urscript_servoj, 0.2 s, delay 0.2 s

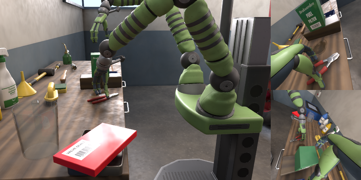R joints 2 14 9 84 10 64 -62, 607 -219 274, 0 0 -100, 47 88 0, 118, tips 15 -27 141, 23 109 144, 6 110 144. L joints -12 28 0 109 12 25 -59, 592 77 34, -3 5 -100, -53 84 6, 80, tips 15 6 144, 23 -88 144, 6 -88 143. Torso joints 391. Camera 511 1137 374, -7 -95 -29, -100 8 0
servoj([0.0382, 0.2499, 0.1537, 1.4577, 0.1758, 1.1257, -1.0783]) # right
rq_move(0) # right
set_thumb([0.015, -0.027, 0.141]) # right
set_index([0.023, 0.109, 0.144]) # right
set_middle([0.006, 0.110, 0.144]) # right
servoj([-0.2142, 0.4829, 0.0023, 1.8985, 0.2095, 0.4388, -1.0229]) # left
rq_move(83) # left
set_thumb([0.015, 0.006, 0.144]) # left
set_index([0.023, -0.088, 0.144]) # left
set_middle([0.006, -0.088, 0.143]) # left
set_torso([0.391])

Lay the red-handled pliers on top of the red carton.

servoj([-0.1844, 0.5150, 0.0231, 1.9160, 0.2195, 0.3906, -1.0514]) # left
rq_move(82) # left
set_thumb([0.015, 0.007, 0.144]) # left
set_index([0.024, -0.089, 0.144]) # left
